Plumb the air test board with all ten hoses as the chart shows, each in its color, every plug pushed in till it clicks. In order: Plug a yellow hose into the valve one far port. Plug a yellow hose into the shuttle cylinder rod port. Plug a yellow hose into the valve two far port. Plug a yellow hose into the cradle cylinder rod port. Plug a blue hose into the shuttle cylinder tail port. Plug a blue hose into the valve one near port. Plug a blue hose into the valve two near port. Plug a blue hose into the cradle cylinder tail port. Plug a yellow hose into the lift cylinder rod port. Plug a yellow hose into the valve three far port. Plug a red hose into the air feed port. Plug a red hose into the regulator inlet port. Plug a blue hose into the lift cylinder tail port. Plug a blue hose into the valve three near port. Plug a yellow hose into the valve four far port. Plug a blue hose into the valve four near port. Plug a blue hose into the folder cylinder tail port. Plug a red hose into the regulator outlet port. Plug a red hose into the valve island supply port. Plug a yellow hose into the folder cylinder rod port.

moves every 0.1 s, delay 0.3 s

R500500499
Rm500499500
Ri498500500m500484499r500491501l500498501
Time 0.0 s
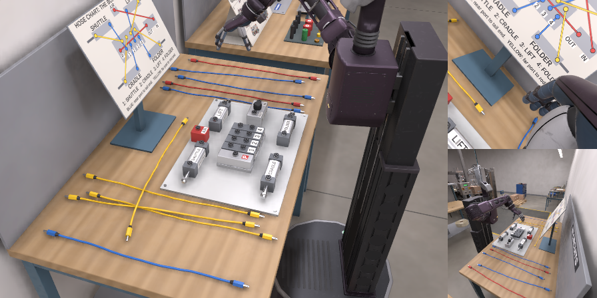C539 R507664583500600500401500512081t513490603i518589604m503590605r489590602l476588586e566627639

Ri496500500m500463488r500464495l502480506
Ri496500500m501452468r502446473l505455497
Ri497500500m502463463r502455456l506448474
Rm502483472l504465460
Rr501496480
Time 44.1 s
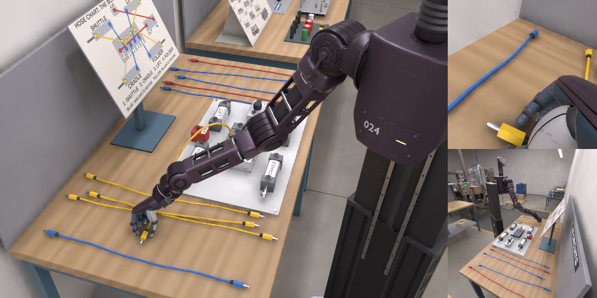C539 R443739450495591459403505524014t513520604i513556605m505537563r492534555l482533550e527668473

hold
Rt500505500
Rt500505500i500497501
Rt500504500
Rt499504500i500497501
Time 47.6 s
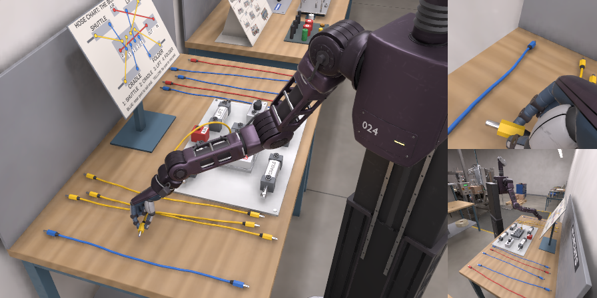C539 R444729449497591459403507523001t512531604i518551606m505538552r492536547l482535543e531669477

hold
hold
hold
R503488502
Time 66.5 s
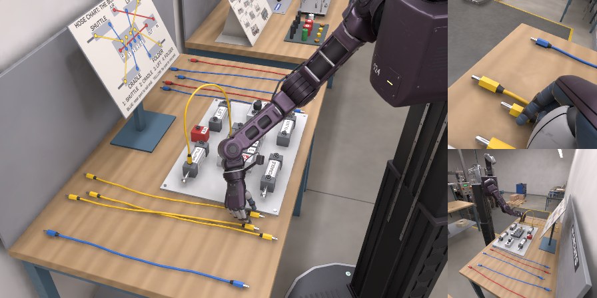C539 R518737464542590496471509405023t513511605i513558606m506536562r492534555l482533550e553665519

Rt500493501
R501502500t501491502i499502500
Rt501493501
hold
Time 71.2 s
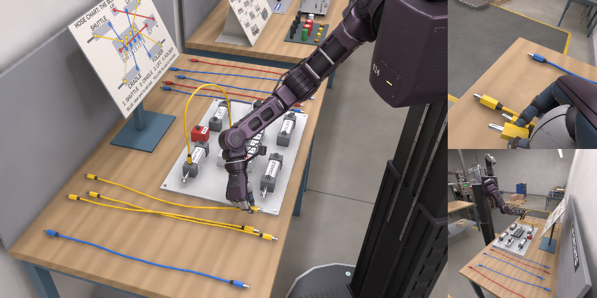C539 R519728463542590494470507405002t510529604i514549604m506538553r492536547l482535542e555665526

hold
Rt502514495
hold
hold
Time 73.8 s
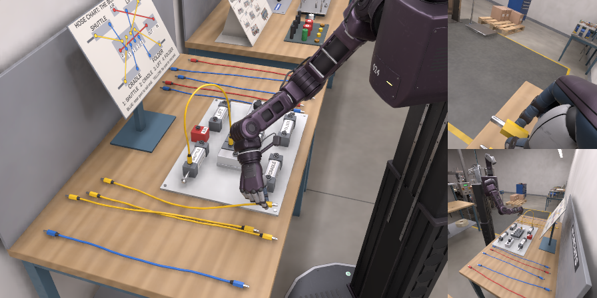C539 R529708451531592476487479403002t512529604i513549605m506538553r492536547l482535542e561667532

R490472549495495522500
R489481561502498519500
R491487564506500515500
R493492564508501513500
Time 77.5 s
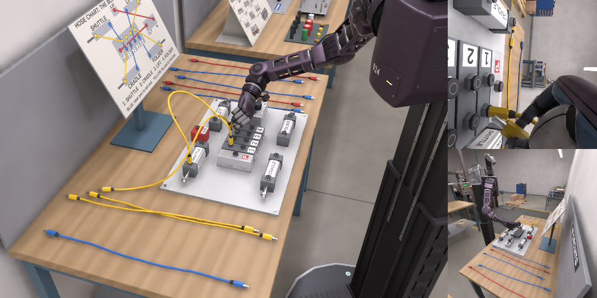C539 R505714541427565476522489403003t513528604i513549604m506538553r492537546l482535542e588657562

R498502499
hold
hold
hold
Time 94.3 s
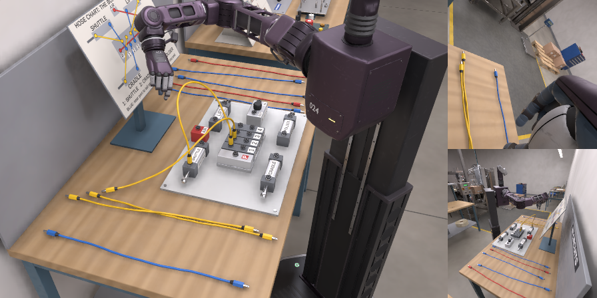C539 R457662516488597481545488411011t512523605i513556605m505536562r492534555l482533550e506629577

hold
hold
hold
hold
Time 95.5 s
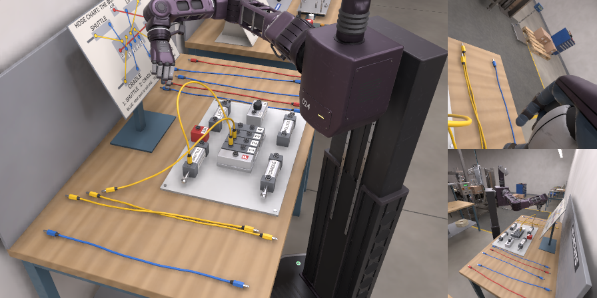C539 R458662523483597480532487406013t513521605i513558605m505536562r492534555l482533550e512632584

R503501477485528504500
R502501474483529502500e525522504
R501503473481528500500e522515504
R500504474480527498500
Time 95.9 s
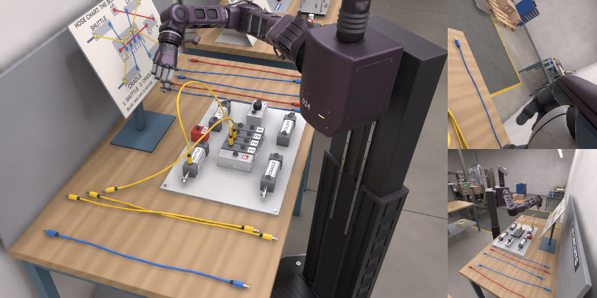C539 R458662517469591474501473404014t513521605i513558605m505536562r492534555l482533550e521644586

R499506474479527496500
R499508474477526494500e508524494
R498510475477524493500e507551481
R496512476477523491500
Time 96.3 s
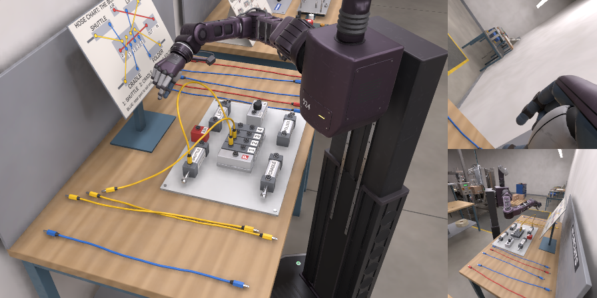C539 R457663506459584465465450421014t513520605i513558605m505536562r492534555l482533550e528648587

R493515477477523489500
R491518480477523487500
R490520483478522485500
R489522486479521484500
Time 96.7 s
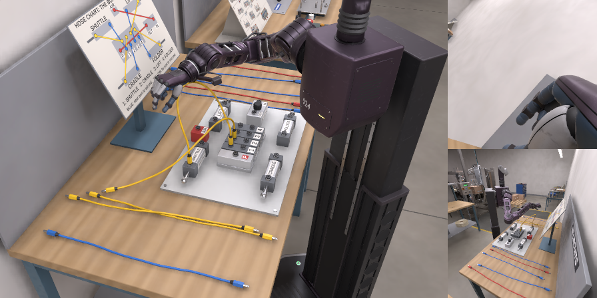C539 R456668497455576453437436457014t513520605i513558605m505536562r492534555l482533550e531673575

R487525489480522483500
R485528492482522482500
R483531495484523481500
R482533498485523480500e502515448
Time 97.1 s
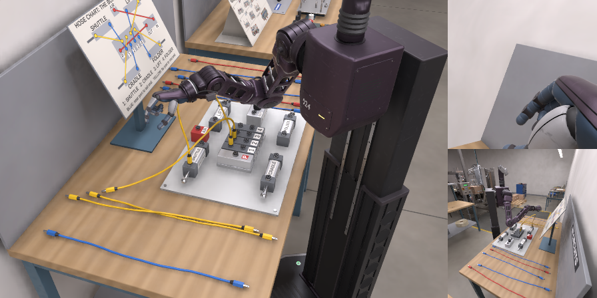C539 R451676491455570444417445498014t513520605i513558605m505536562r492534555l482533550e536695549

R481534500487524480500e495507464
R480535502489525480500e487501478
R479536504492527480500e480498485
R478537505494528481500e475497487
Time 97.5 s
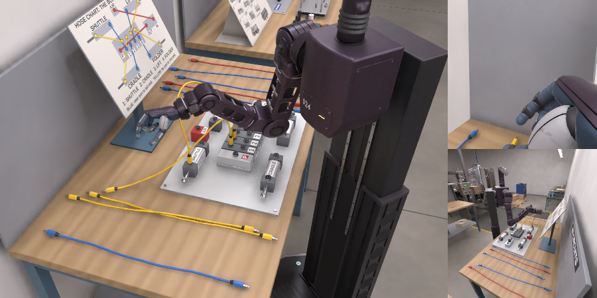C539 R443689490456569443411473536014t513520605i513558605m505536562r492534555l482533550e537702529

R478536505496528482500e473496481
R477536505498529483500e473495469
R477536505500530484500e472492460
R477535504503530485500e473488451
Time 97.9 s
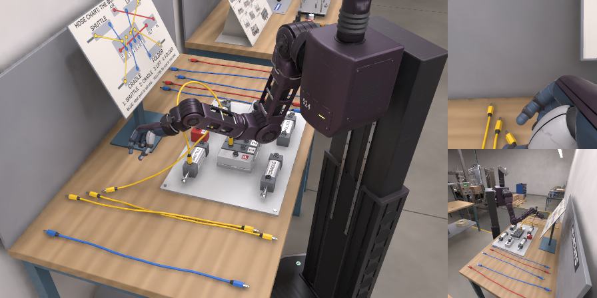C539 R434705493455576453428501569014t513520605i513558605m505536562r492534555l482533550e528701522

R478533503505529487500e472482447
R482528500506526489500e472478454
R485523499506522492500e472477466
R487519499505513496500e477482481
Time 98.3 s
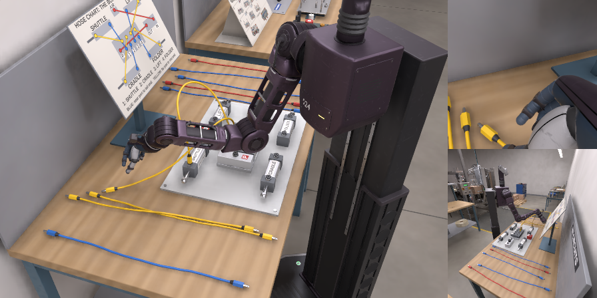C539 R425719495457586473463511592014t513520605i513558605m505536562r492534555l482533550e517696504

R489517500e484488490
R494511500501501499500
hold
hold
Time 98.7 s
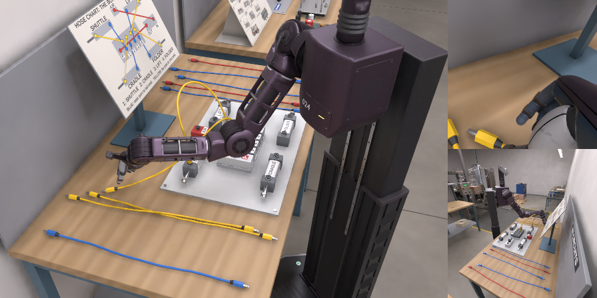C539 R419728496459590487483507598014t513520605i513558605m505536562r492534555l482533550e507689494

hold
hold
hold
hold
R501498500
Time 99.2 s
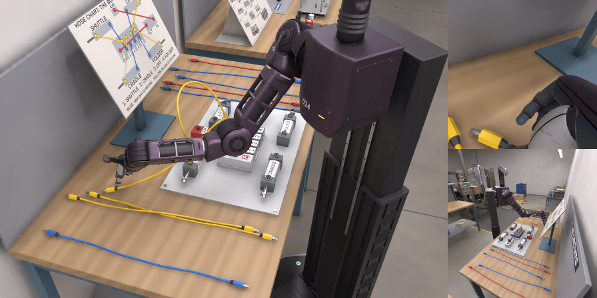C539 R418730496460591487484507598014t513520605i513558605m505536562r492534555l482533550e506688494

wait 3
R497504499499500498500
R492509498499499495500
R489512498499499493500
R489512498499499493500
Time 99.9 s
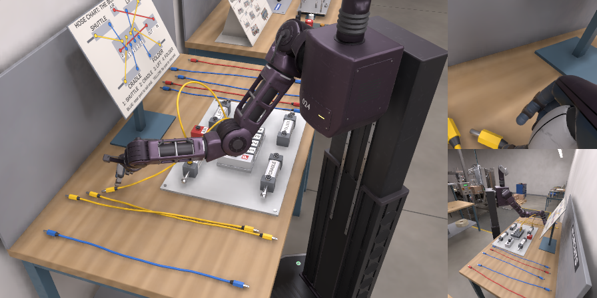C539 R418730496461591487484507598014t513520605i513558605m505536562r492534555l482533550e506687494

R492513497499499495500
R495512497
R499508498
hold
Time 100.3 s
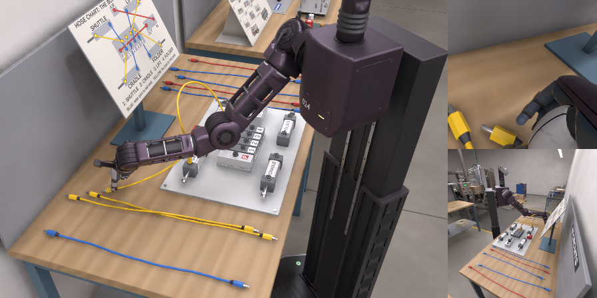C539 R413735495469594485483510598014t513520605i513558605m505536562r492534555l482533550e497680494

hold
hold
R501502499
R501505499
R501504499i499500500
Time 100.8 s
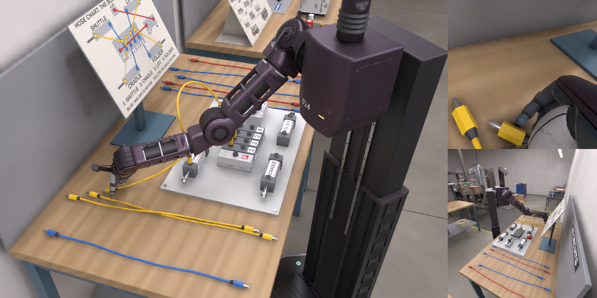C539 R413738494469594485483510598014t513520605i513558605m505536562r492534555l482533550e495679494

hold
R501504498i499501501
hold
hold
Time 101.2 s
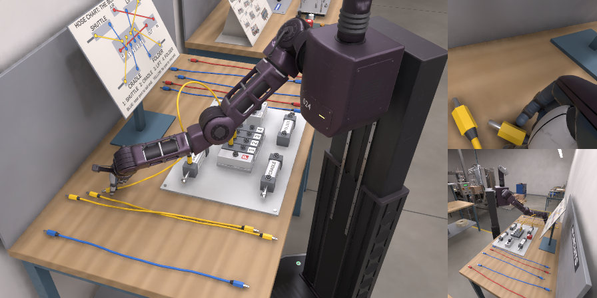C539 R413738495469594485483510598014t513520605i513557605m505536562r492534555l482533550e494678494

Rt500505500i500496500
hold
Rt500505500i500495500
Rt500505500i500495500
Rt500505500i500495500
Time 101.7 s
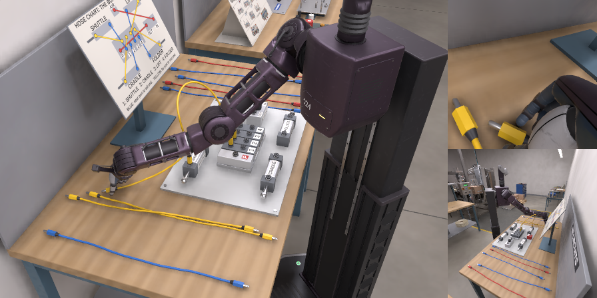C539 R413738495469594486483509598010t513523605i513557605m505536562r492534555l482533550e494678494

Rt500505500i501494500
Rt500505500i501493500
Rt500503500i501492500
Rt501511496i502487495m500500499r500500499l500500499
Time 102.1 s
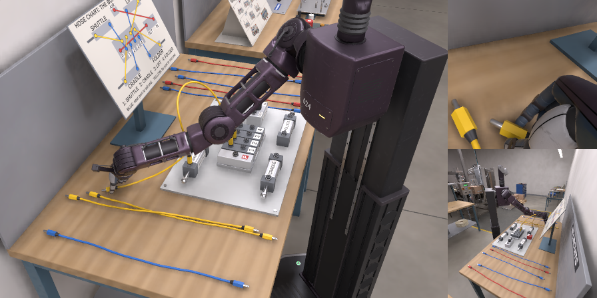C539 R413738495469594486483509598004t513529605i513554606m505536562r492534555l482533550e494678494

Rt502523490i504476489m500500498r500500498l501500498
Rt504531483i506468481m500500497
Ri505470483r500500498l501500498
Rt505531483i506470484m500500497r500500498l501500498
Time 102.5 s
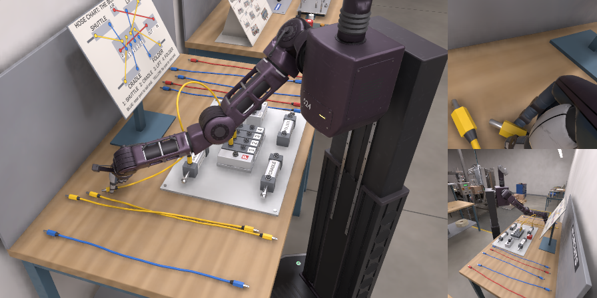C539 R413738495469594485483510598001t513530605i514551606m505536562r492534554l482533549e494678494

Rr500500498
Rm500500497r500500498l500500498
hold
Rm500500497r500500498l500500498
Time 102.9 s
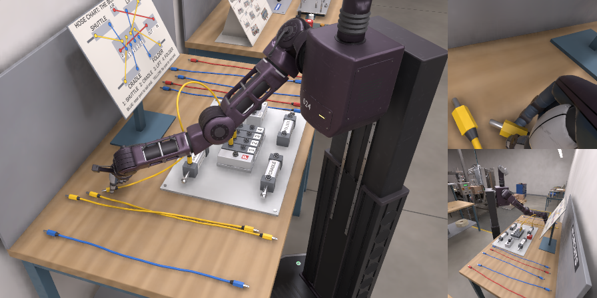C539 R413738494469594485483510598000t513531604i514551605m505536558r492534552l483533547e494678494

hold
Rm500500498r499500498l500501498
hold
Rm500501498r500501498
hold
R501503498
hold
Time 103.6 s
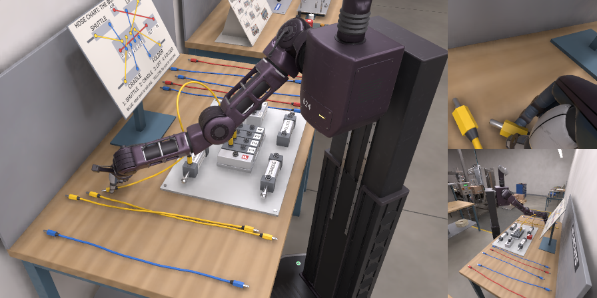C539 R413738494469594485483510598000t513531604i513551605m505537553r492534548l482534544e494678494

R501501498
R502497498r499501499l500501499
R502484499
R501466499t505528486i506472486
R502464500t503520492i503480492m500501499r500501499l500501500
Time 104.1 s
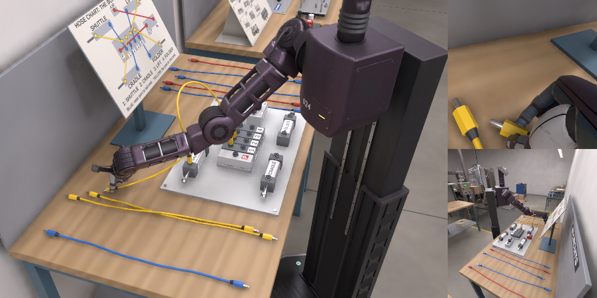C539 R413738494469594485483510598000t513531604i513551606m505537553r492535548l482534543e495678494

R502479499t504521491i504479491
Rt504524489i504476489r500501500
Rt503517494i499482493
Rt504515494i502485494
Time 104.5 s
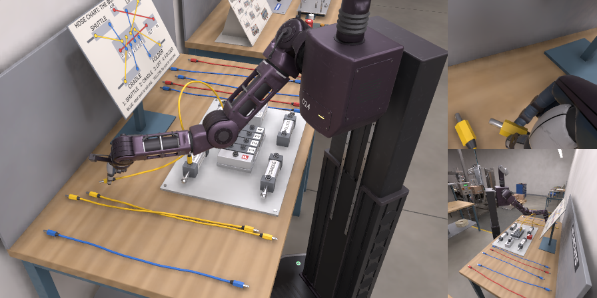C539 R413727494469594485483510598001t513531604i517551606m505538552r492536547l482535543e497680493

hold
Rt503516494
hold
hold
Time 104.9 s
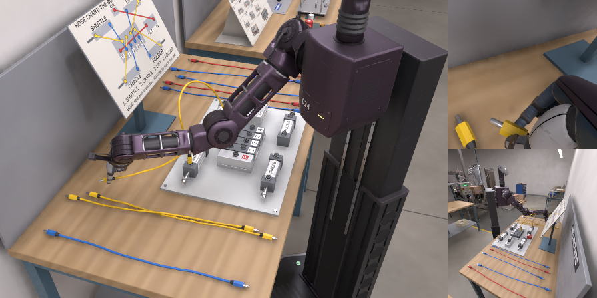C539 R413727494469594485483510598002t514530605i513551605m505538552r491536547l482535543e497680493

R501485500
R501471500e504497485
R501463499e505492474
R502465498t501519492i503482493m500500501e503487470
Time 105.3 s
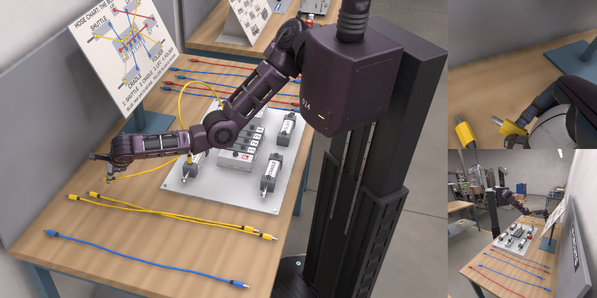C539 R413725494470594485483510598002t515530604i513551605m505538552r491536547l482535543e497680493

R501465499t501522490i504479491e501484473
R502467500t502525488i505476489e500483476
R502478500t502527487i505473487e500489485
Rt502525488i505475488e500495494
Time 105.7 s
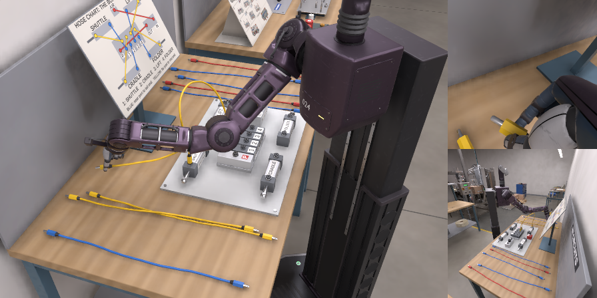C539 R412711494469594484483511598002t514530604i513551605m505538552r491536547l482535543e498676482

Rt501522490i504478490
Rt500515495i502485495
hold
R502498500
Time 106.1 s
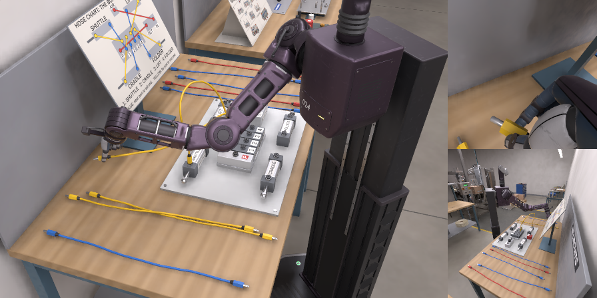C539 R413706494470594485483510598001t514531604i513551605m505538553r491536547l482535543e498673478

R502493500t501515494e500494500
R501484499e500485500
R501476499e499478500
R502472500e499476500
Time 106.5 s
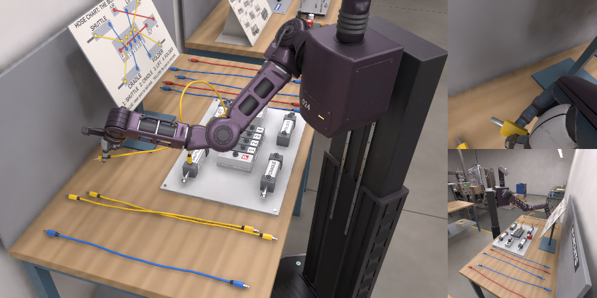C539 R413705494470594485483510598002t513530605i513552606m505538553r491536547l482535543e498672478

R502473500e500476500
R501476499e500477500
R501484499e500480501
hold
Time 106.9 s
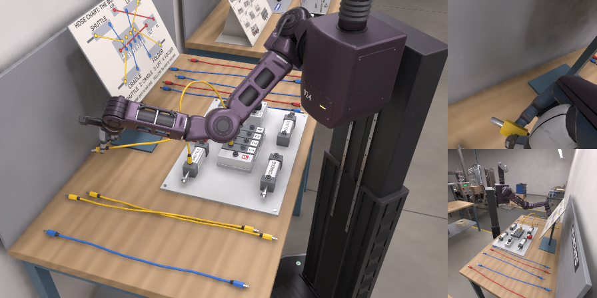C539 R413695494469594485483510598002t513531604i513552606m505538553r491536547l482535543e498663478

hold
hold
hold
hold
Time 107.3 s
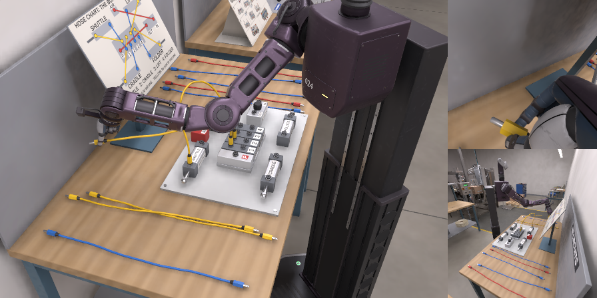C539 R413691494470594485483510598002t513531604i513552606m505538553r491536547l482535543e498658478

hold
B500505496
B499514489
B498524480
B498535471
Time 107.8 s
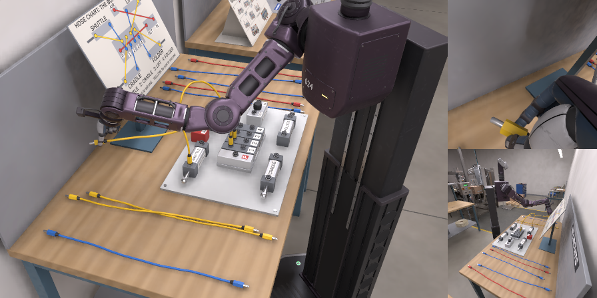C539 R413691494470594485483510598002t513531604i513552606m505538553r491536547l482535543e499658478

B498544464
B498552457
B499558452
B499564447
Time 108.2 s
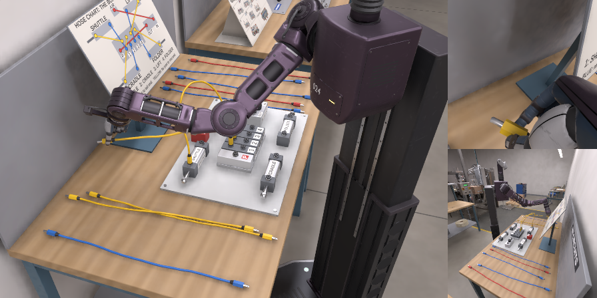C539 R421691496468594487491510599002t513531604i513552606m505538553r491536547l482535543e505658472

B499567445
B498569444
B498568444
B498567445
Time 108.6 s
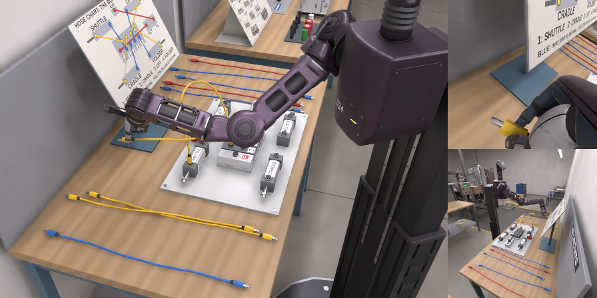C539 R436691496467594492506510599002t513531604i513552606m505538553r491536547l482535543e516658461

B499562449
B499557453
B499550458
B498542466
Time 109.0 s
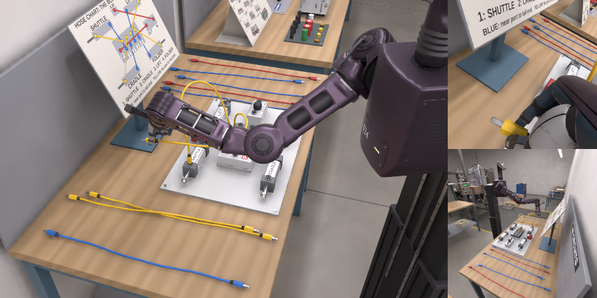C539 R452691494466594498522510597002t513531604i513552606m505538553r491536547l482535543e525658447

B498533473
B499522482
B499511491
hold
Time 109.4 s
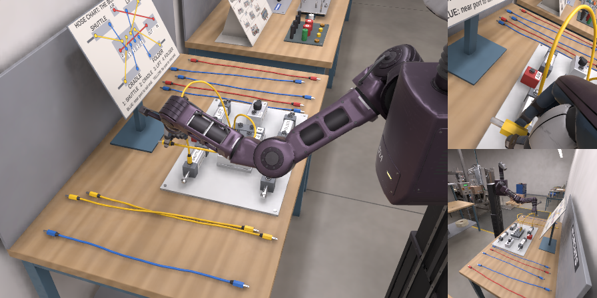C539 R462691491466594502532510594002t513531604i513552606m505538553r491536547l482535543e530658437

hold
hold
hold
hold
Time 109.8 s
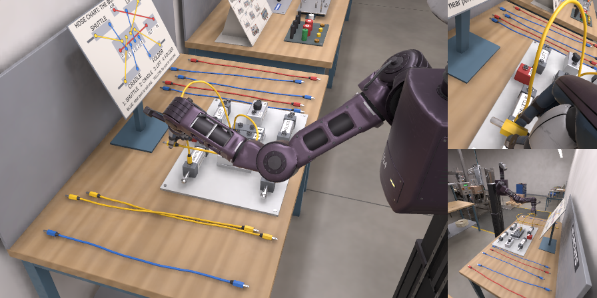C539 R464691491466594502534510593002t513531604i513552606m505538553r491536547l482535543e530658435

hold
hold
hold
hold
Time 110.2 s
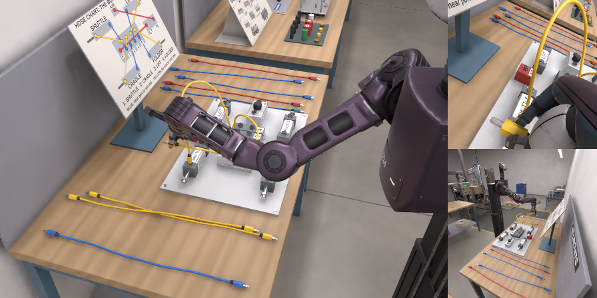C539 R464691491466594502534510594002t513531604i513552606m505538553r491536547l482535543e530658435

hold
Rt500515495i503484494
hold
hold
hold
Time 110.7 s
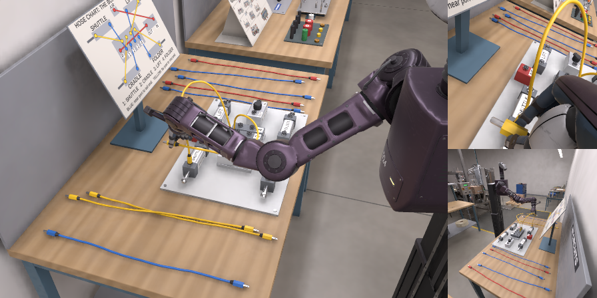C539 R464691491466594502534510593002t513531604i513552606m505538553r491536547l482535543e530658435

hold
hold
hold
Rt503516494
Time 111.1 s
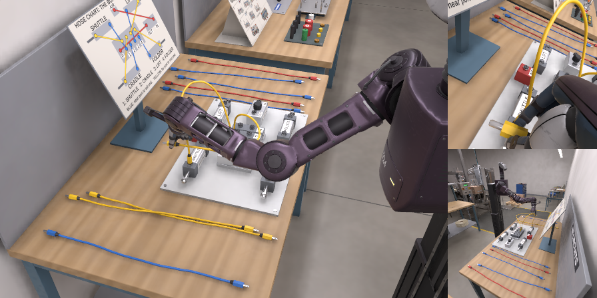C539 R464691491466594502534510593002t512530605i514551606m505538553r491536547l482535543e530658435

hold
R502497500
R505490502502498501500
R508485504504495502500
